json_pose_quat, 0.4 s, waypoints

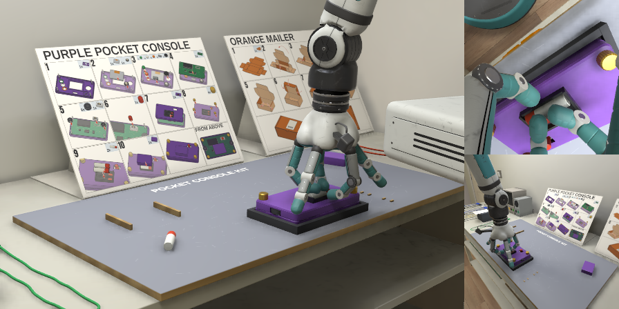R 357 170 52, 2 1 -100, 96 28 2, 13, tips 0 -17 133, 112 -36 130, 10 9 127, -11 9 127, -111 -36 130. Base. Camera -617 859 424, 86 -45 -25, -46 -89 2
{"arm": {"position": [0.357, 0.170, 0.052], "rotation": [0.006, 0.599, 0.801, 0.009], "gripper": 0.013, "thumb": [0.000, -0.017, 0.133], "index": [0.112, -0.036, 0.130], "middle": [0.010, 0.009, 0.127], "ring": [-0.011, 0.009, 0.127], "little": [-0.111, -0.036, 0.130]}, "base": [0.000, 0.000, 0.000]}

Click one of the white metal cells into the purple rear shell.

{"arm": {"position": [0.352, 0.168, 0.060], "rotation": [0.001, 0.598, 0.801, 0.001], "gripper": 0.026, "index": [0.114, -0.037, 0.128], "middle": [0.010, 0.021, 0.139], "ring": [-0.010, 0.022, 0.139], "little": [-0.114, -0.037, 0.128]}}
